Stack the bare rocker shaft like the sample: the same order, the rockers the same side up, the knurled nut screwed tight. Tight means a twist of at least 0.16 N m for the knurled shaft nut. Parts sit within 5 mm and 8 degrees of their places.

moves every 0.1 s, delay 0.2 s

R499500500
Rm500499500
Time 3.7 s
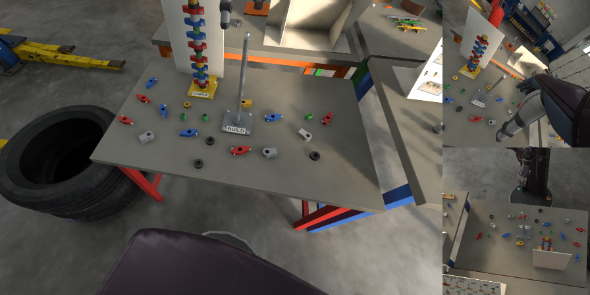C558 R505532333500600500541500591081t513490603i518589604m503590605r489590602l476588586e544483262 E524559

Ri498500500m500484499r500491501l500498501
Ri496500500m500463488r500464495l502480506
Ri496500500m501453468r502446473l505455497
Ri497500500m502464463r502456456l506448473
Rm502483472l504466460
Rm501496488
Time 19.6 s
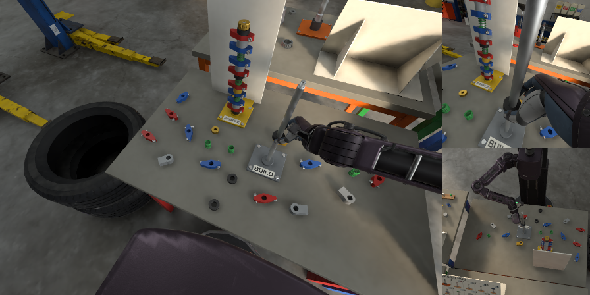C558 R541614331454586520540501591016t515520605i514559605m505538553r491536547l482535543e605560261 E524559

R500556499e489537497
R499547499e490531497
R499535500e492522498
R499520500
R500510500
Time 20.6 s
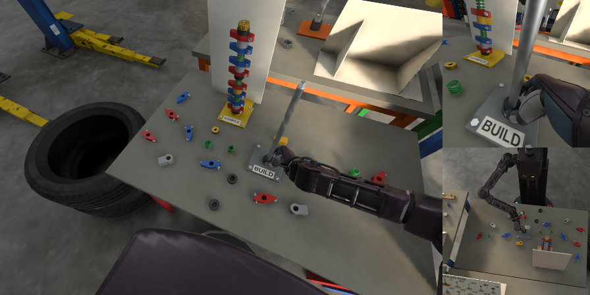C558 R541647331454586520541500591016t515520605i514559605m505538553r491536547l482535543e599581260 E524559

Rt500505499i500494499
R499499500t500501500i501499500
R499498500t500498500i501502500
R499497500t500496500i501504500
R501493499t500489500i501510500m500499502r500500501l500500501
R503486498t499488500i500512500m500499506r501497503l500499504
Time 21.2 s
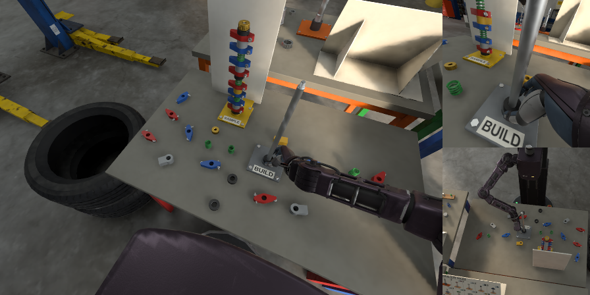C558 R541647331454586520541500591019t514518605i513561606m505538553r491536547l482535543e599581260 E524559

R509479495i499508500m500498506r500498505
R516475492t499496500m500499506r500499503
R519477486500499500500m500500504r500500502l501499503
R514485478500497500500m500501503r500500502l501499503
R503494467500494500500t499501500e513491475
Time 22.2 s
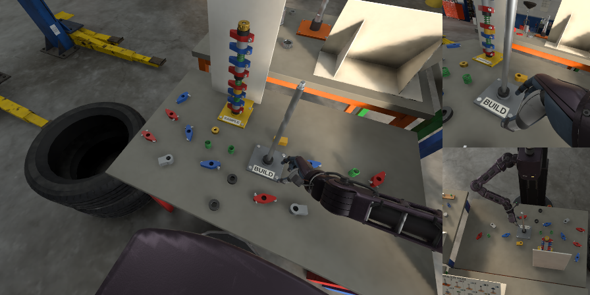C558 R546637311453587516533500594036t513506605i513573606m505537562r492533554l482533549e609573244 E524559

R493516481499496500500
R497510493
R499503499500499500500
R499500500
hold
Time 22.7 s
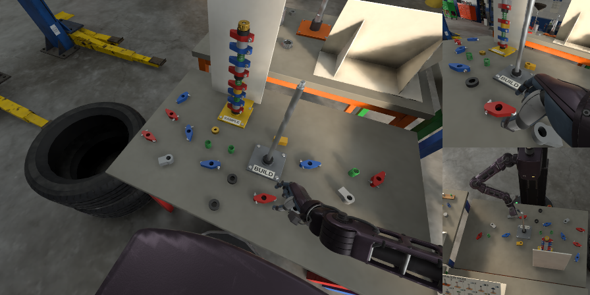C558 R541642296452587512525500597036t513507605i513573606m505537562r492533555l482533550e609577236 E524559

hold
hold
R500500501
hold
R500500501
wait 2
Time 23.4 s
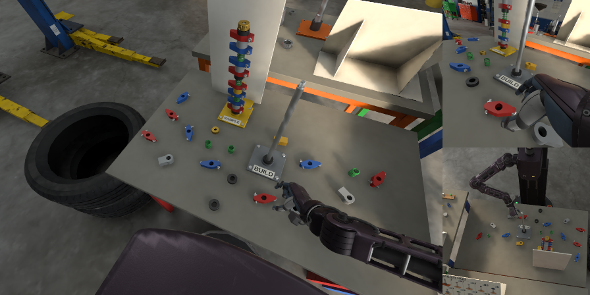C558 R541642296451587512524500597036t513507605i513573606m505537562r492533555l482533550e609577235 E524559

hold
R498501494495500501500
R497502488490500502500
R497503484486500503500
R497503484486500504500
R497503484486500504500
R497504485486500503500
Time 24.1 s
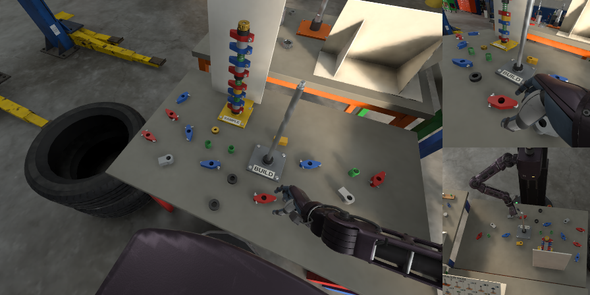C558 R540643292449586503524511596036t513507605i513573606m505537562r492533555l482533550e610575236 E524559

R498510491484500503500
R499514499483500504500
R501511510488500503500e496490527
R503504519e496490524
R501501523e496491522
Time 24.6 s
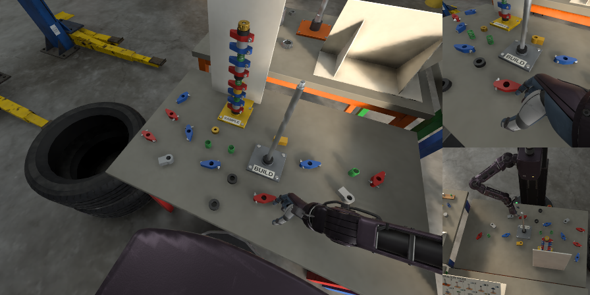C558 R539647286444581482523537590036t513507605i513573606m505537562r492533555l482533550e610571242 E524559

R498500524e493497521
R493500523e492499521
R490499522
R486499519
R484500517
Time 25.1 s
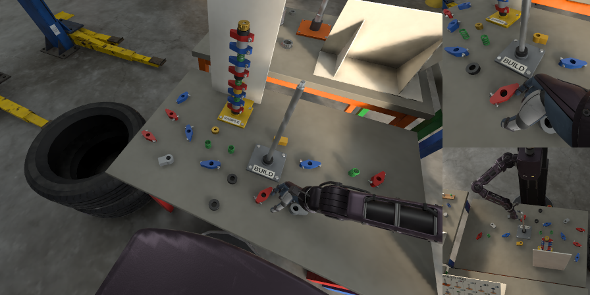C558 R539648296443579478522541588036t513507605i513572606m505537562r492533555l482533550e607568253 E524559

R480500514
R479500511
R477499507
R476500503
R475500499e489509512
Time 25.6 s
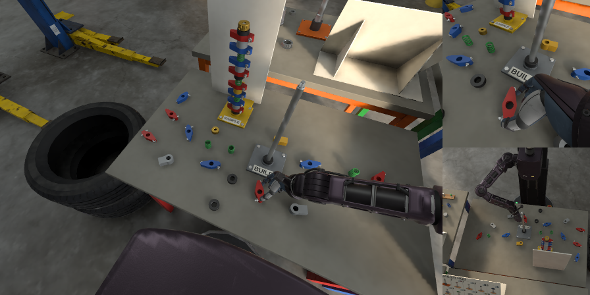C558 R531648303443579478522541588036t513507605i513572606m505537562r492533555l482533550e602571262 E524559

R476500496
R477499492
R479500488
R481500485
R484499484501500500500
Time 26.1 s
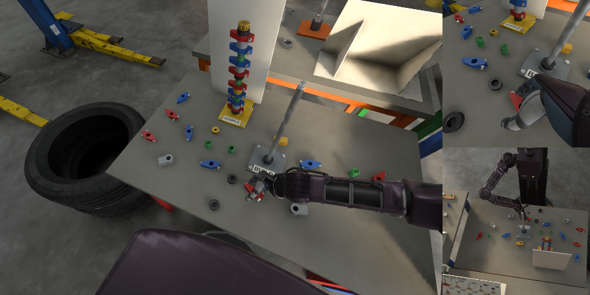C558 R520648303443579478523541588036t513507605i513573606m505537562r492533555l482533550e597576267 E524559

R490492489507499498500
R498486495514500496500
R510487498516500496500e511504481
R520491497516500497500e516500474
R527495497514500497500
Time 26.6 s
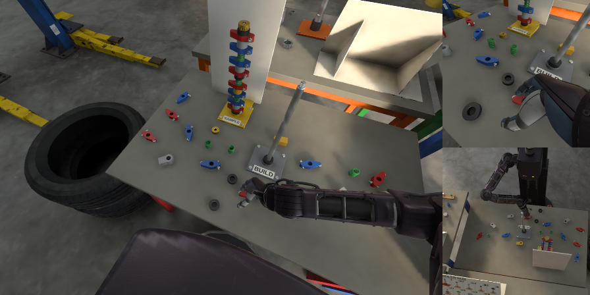C558 R515646298445582485523532592036t513507605i513573606m505537562r492533555l482533550e596581265 E524559

R528497497514500496500
R527497498514500496500
R524497497513500497500
R515498498508500498500
R506499499
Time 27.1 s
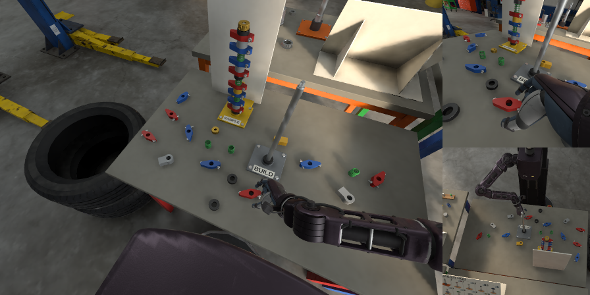C558 R527643297450587506524507597036t513507605i513573606m505537562r492533555l482533550e603581250 E524559

hold
hold
hold
R490506506500497500500t500504500i500491500
R481513512500494500500e489508522
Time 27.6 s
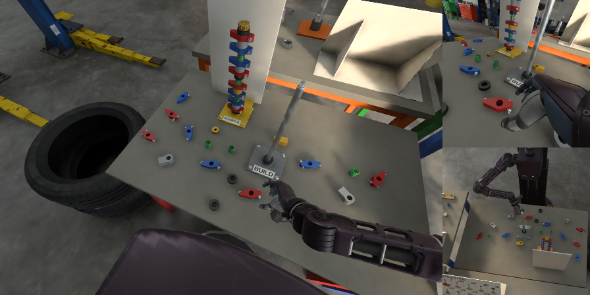C558 R531642297452587512524500597036t513507605i513573606m505537562r492533555l482533550e606581245 E524559

R479520515500492500500i500496500e486510525
R483521512500493500500t500503500i500497500
R491518506500494500500t500503500
R496512502500496500500t500504500
R500506500t500501499i500497499
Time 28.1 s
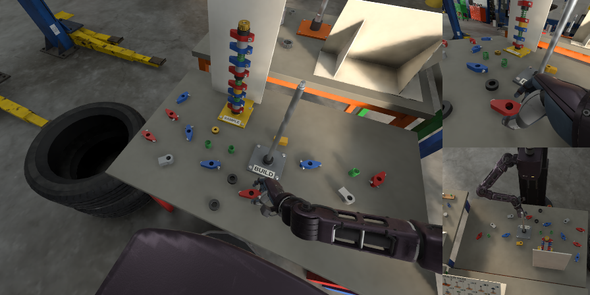C558 R525648301451587508516500599028t513510605i513565606m505537562r492533555l482533550e601584253 E524559

Rt500503500i500500499
hold
R499500500
hold
Rt500505500i500496501
hold
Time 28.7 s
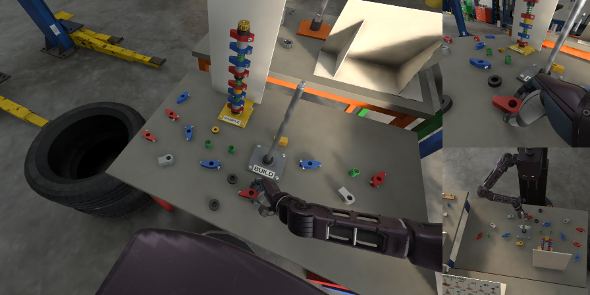C558 R524652302450587506512500599023t513515605i513563605m505537562r492533555l482533550e600586253 E524559

Rt500505500i500496500
Rt499505500i500493500
Rt500505500i500493500
Rt500502500i500498500
Rt500509497i501492497m500500499r500501499l500500499
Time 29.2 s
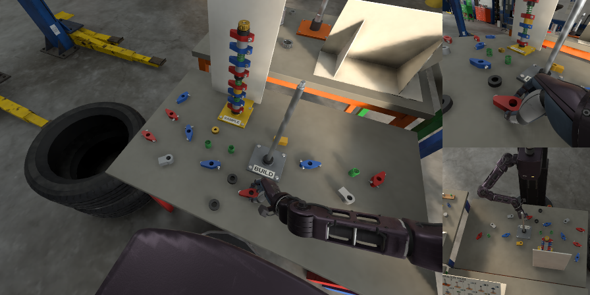C558 R524652302450587506512500599015t513520605i513558606m505537562r492533555l482533550e600586253 E524559

Rt501517495i502484495m500500497r500500498l501500498
Rt501516495i502486495r500500497
Rt500509498i501492498m500500497l501501498
R499498500m500500497r500500498l501500498
R499494500r500500498l500500498
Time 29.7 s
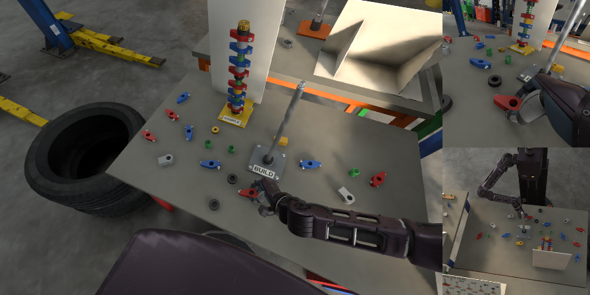C558 R524652302450587506512500599013t513522604i512557605m506537559r492534553l483533548e600586253 E524559

R499488500i502491498m500500497r500500498l500500498
R499482500
R499476501t501509498m500500498r500500498l500500498e506484505
R499470502500501500500t501511497i501489497m500500498r500500498e506480507
R500462507t501513496i501487496l500501498e507474509
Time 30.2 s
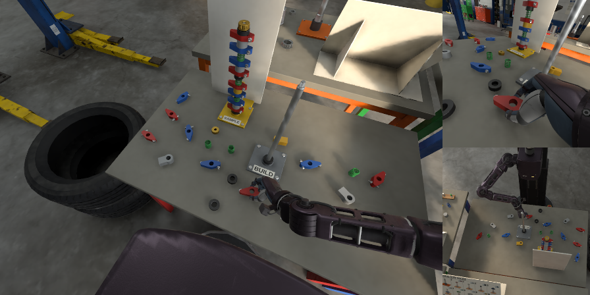C558 R524647302450587506512500599013t513521604i513558605m506537555r492533550l482533545e601584254 E524559

R501453513500500500500t502515496i502485496m500501498r500501498e508465512
R502446518500498500500t502517495i503483495e507457514
R503443521t502519494i503481494l500501499e506450514
R503442521500498500500t502520493i502480493r500501499e504447511
R502442519500498500500e502445508
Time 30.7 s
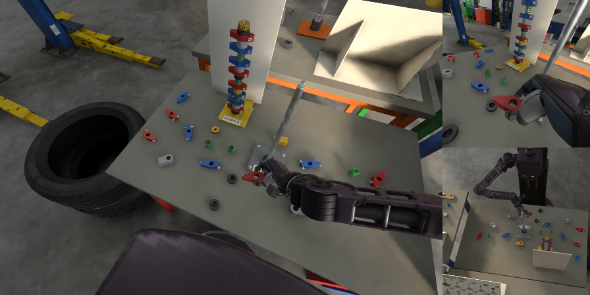C558 R525625307450587506512500599013t513522604i514557605m506538553r492534548l482534543e604569259 E524559

R501441516t502520494r500501500
R501441512500501500500
R501439509500503500500
R501439506500504500500e494448491
R501439504500505500500
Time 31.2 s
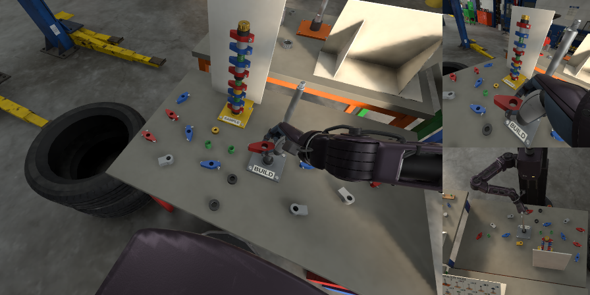C558 R526597315450586506511500599013t513522604i512557605m506538553r492535547l482535543e605545262 E524559

R501439503500507500500
R505440505500509500500
R509442509499512500500
R518452517499514500500e492471486
R526469528500516500500e494483494
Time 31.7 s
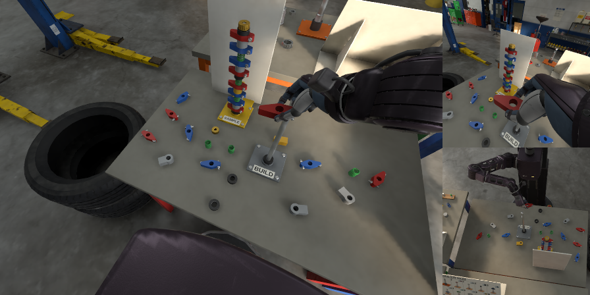C558 R528567318451586512523500597013t513522604i512557605m506538553r492535547l482535543e602521255 E524559

R529488532500516500500
R524504527500514499500
R514509517500510499500
R506507508
hold
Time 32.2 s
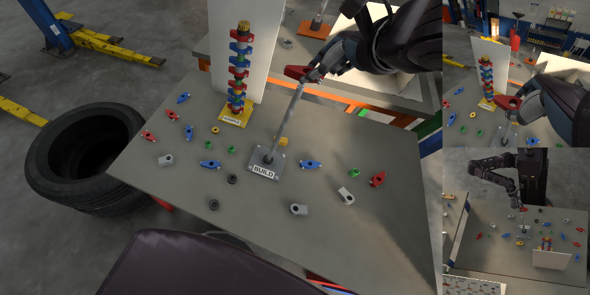C558 R540558330455587522546501589013t513522604i512557605m506538553r492535547l482535543e599515253 E524559

hold
R498499499
hold
hold
R498499499
R497499499
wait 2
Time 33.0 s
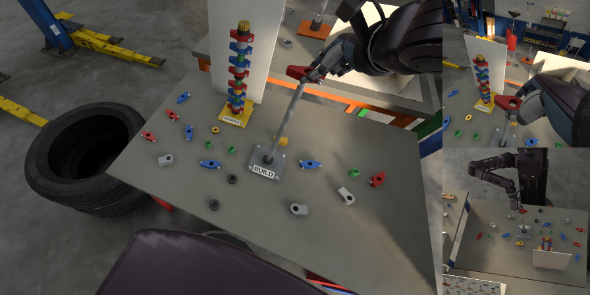C558 R541559331456587524548500588013t513522604i512557605m506538553r492535547l482535543e599515255 E524559

hold
R499503499500502500500
R498507498500504500500
R498510498
R498511499
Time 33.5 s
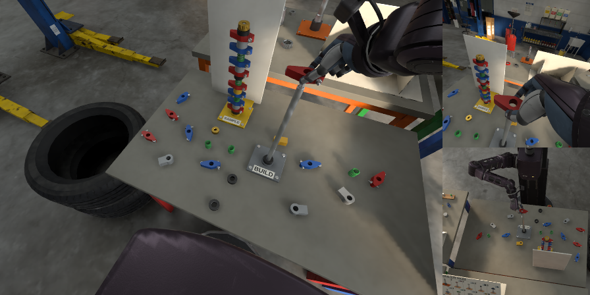C558 R541560331457587524549500587013t513522604i512557605m506538553r492535547l482535543e599515255 E524559

R499511500
R499513500
R499520500e502508504
R499530500t500520493r499501499e502514508
R499541500e504522511
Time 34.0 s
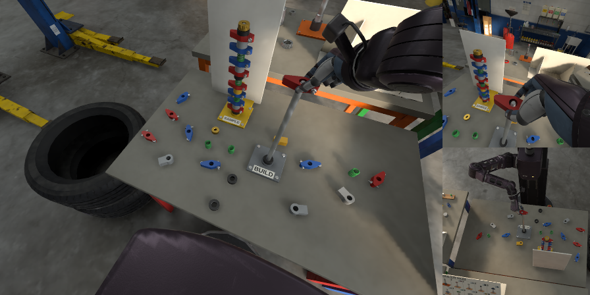C558 R541566331457587525551500586013t513522604i512557605m506538553r492535547l482535543e599518257 E524559

R499549499e505531514
R499554499e504535515
R499556500e503538515
R498555500e503541513
R498555499e500543512
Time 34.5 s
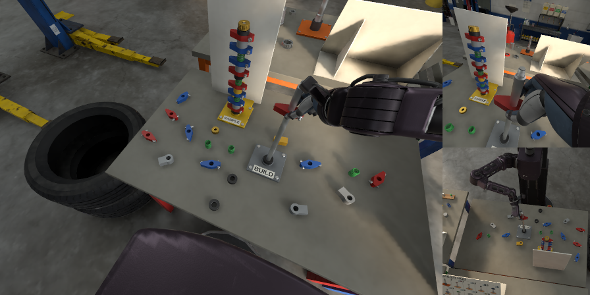C558 R541588331457587525551500586013t512522604i512557605m506538553r491536547l482535542e601529262 E524559

R499555499e499544509
R499555499t502518495i503482494e498542508
R499555499t503520494i504480493
R499555499e494543504
R499555499e493542502
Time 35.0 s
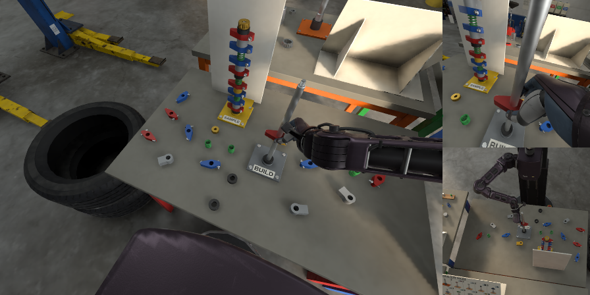C558 R540614331457587525551500586013t512522604i512557605m506538553r491536547l482535542e601548268 E524559

R499553499e492538501
R499545500e492533500
R499533500e493524500
R499520500e495515500
R499510500
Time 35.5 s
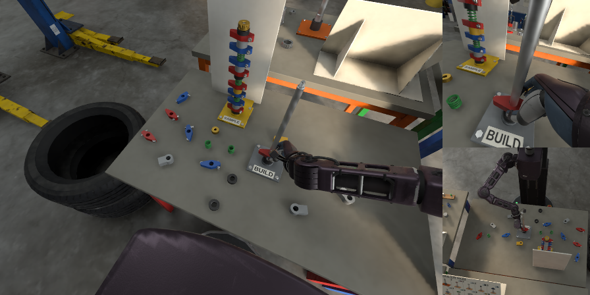C558 R540640331457587525551500586013t512522604i515557605m506538553r491536547l482535542e598568269 E524559

Rt504520494i501480493
hold
hold
R498500499500503500500
R498500499500506500500
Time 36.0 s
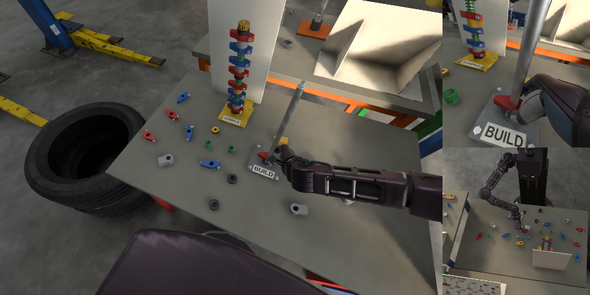C558 R540644331457587525551500586013t513522604i513557605m506538553r491536547l482535542e597572269 E524559

R498500499500507500500
R498500499500506500500
R499500499500504500500
hold
hold
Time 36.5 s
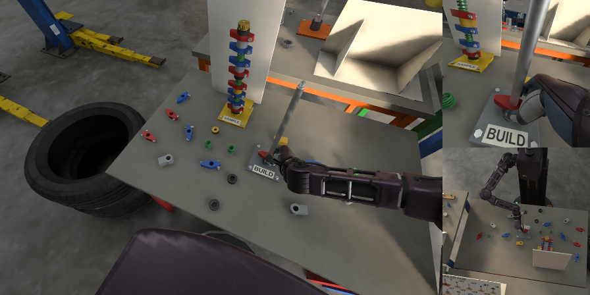C558 R540644331459587529558500581013t513522604i513557605m506538553r491536547l482535542e596574269 E524559

R499500500500498500500
R499500500500495500500
R499500500500493500500
R499500500500492500500
hold
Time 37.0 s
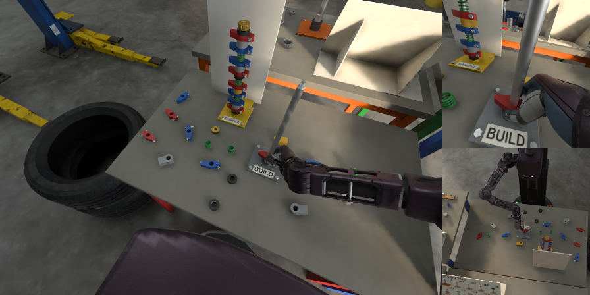C558 R540644331458586528555500583013t514522604i513557605m506538553r491536547l482535542e596574269 E524559

hold
hold
R498499500t500510497i501490497
R498498500t501500500i500499500
R498497500t500498500i500502500
R499496500t500496500i500504500e500495502
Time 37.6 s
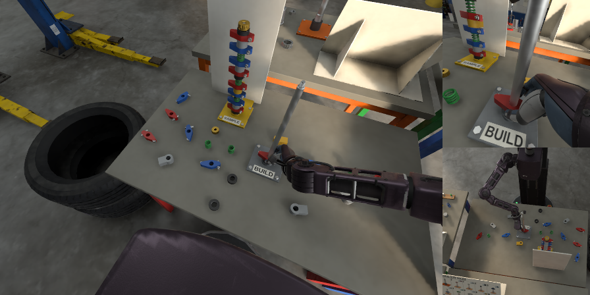C558 R540644331456586525551500586013t514522604i512557605m506538553r491536547l482535542e597573268 E524559

R502490499t500489500i501510500m500499502r500500501l500500501e503489501
R505483497t500477500i501523500m500500505r501497503l500498504
R512477492t499478500i500521500m500500505r500498505l500499503
R519474488500499499500m500500505r500499503l501499505
R521478488499496498500m500500504r500500502
